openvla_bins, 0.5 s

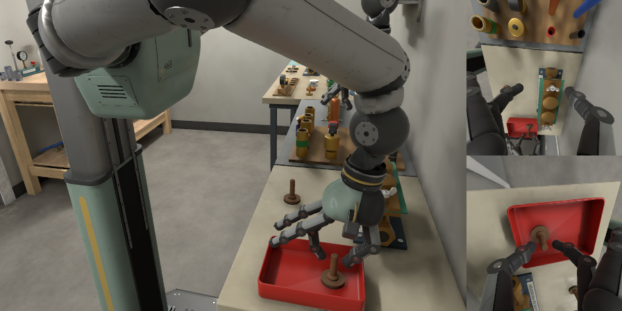R 171 167 591, -12 88 47, -95 -23 20, 25, tips 0 -22 145, 23 102 130, 0 21 147, -23 102 129. L 327 -124 852, 5 91 42, 96 7 -27, 69, tips 0 44 145, 23 -102 129, 0 -43 147, -23 -102 129. Base. Camera 468, -5 -91 -42

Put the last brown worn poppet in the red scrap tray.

125 96 131 128 128 128 51 128 128 128 128 128 128 128 128 128 128 128 128 128 128 128 128 128 128 141 128 128 128 128 128 128 128 128 128 128 128 128 128 128 128
